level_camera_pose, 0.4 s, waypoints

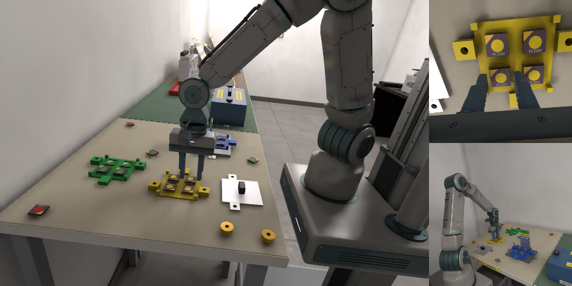R -28 365 562, 0 100 -1, -100 1 7, 34. Camera 393, 4 43 90, 100 -10 0
R493591390500600499400501507034

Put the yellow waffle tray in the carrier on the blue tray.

R489589400500600499400500507038
